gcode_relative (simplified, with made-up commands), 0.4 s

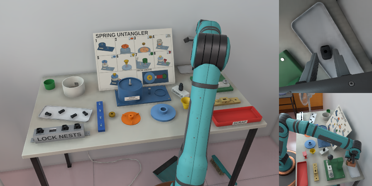R 691 -414 44, 5 7 -100, 84 -55 0, 31. Base. Camera -351 371 771, 74 -30 -60, -38 -93 0

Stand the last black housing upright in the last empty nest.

G91 G1 X-0.2 Y0.8 Z-3.4
